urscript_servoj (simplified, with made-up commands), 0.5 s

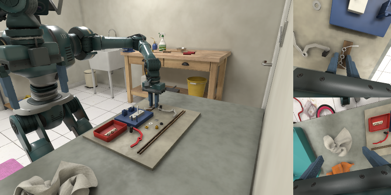R joints 116 48 -101 93 -72 97 -135, 476 -250 266, 0 0 -100, 0 100 0, 110. L joints 88 53 -105 97 -93 74 -45, 469 277 34, 0 1 -100, -100 1 0, 22. Torso joints 382. Base. Camera 922 -444 413, -53 77 -37, 83 56 -3
right: servoj([2.0202, 0.8354, -1.7657, 1.6270, -1.2650, 1.6964, -2.3604])
right: rq_move(0)
left: servoj([1.5393, 0.9272, -1.8287, 1.7011, -1.6287, 1.2997, -0.7934])
left: rq_move(204)
set_torso([0.382])
set_base([0.000, 0.000, 0.0000])

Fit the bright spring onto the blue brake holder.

right: servoj([2.0193, 0.8340, -1.7659, 1.6247, -1.2650, 1.6965, -2.3613])
left: servoj([1.5298, 0.9246, -1.8310, 1.6952, -1.6336, 1.2904, -0.8022])
left: rq_move(234)
set_base([0.000, 0.000, 0.0001])
